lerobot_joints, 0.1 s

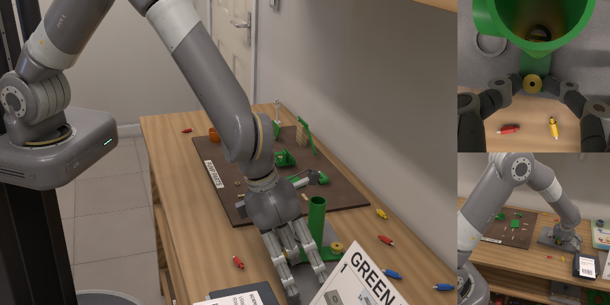R joints 4 35 -7 106 29 37 6, 658 -27 62, 26 22 -94, 55 -83 -5, 25, tips 0 -27 175, 30 119 162, 0 21 177, -30 118 163. Torso joints 740. Camera 818 -793 675, -31 83 -46, 94 35 0
{"j1.pos": 4.1, "j2.pos": 35.0, "j3.pos": -6.9, "j4.pos": 105.9, "j5.pos": 29.1, "j6.pos": 37.0, "j7.pos": 6.4, "grip.pos": 16, "thumb_x.pos": 0.0, "thumb_y.pos": -26.9, "thumb_z.pos": 175.4, "index_x.pos": 30.3, "index_y.pos": 118.9, "index_z.pos": 162.1, "middle_x.pos": 0.0, "middle_y.pos": 21.0, "middle_z.pos": 177.1, "ring_x.pos": -30.3, "ring_y.pos": 117.5, "ring_z.pos": 163.3, "t1.pos": 740.3}

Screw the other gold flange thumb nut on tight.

{"j1.pos": 10.2, "j2.pos": 38.5, "j3.pos": -1.5, "j4.pos": 99.1, "j5.pos": 19.1, "j6.pos": 47.9, "j7.pos": -12.6, "grip.pos": 16, "thumb_x.pos": 0.0, "thumb_y.pos": -25.9, "thumb_z.pos": 175.3, "index_x.pos": 30.3, "index_y.pos": 124.9, "index_z.pos": 157.1, "middle_x.pos": 0.0, "middle_y.pos": 21.0, "middle_z.pos": 178.1, "ring_x.pos": -30.3, "ring_y.pos": 124.5, "ring_z.pos": 157.3, "t1.pos": 740.2}
